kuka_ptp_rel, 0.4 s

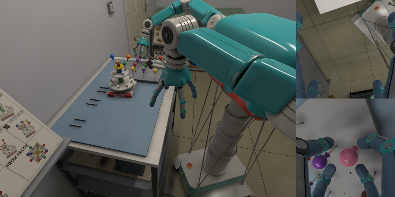R joints 26 102 -52 88 -50 45 -10, 408 -590 945, 37 26 -89, -92 23 -32, 45, tips 0 -29 123, 29 0 123, 0 30 123, -29 0 123. L joints 98 48 -70 100 -74 96 -16, 429 128 1125, 0 0 -100, 0 -100 0, 126, tips 0 73 123, 73 0 123, 0 -73 123, -73 0 123. Torso joints 480. Base. Camera 593 505 1473, -16 -75 -64, -97 24 -4

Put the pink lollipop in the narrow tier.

R: PTP_REL {A1 -0.43, A2 0.29, A3 0.01, A4 -0.30, A5 0.84, A6 0.05, A7 -0.96}
R: GRIP(17.2)
R: SET_thumb({thumb_x 0.0, thumb_y 13.6, thumb_z -2.0})
R: SET_index({index_x -17.6, index_y 0.0, index_z -3.9})
R: SET_middle({middle_x 0.0, middle_y -19.4, middle_z -4.7})
R: SET_ring({ring_x 19.1, ring_y 0.0, ring_z -4.3})
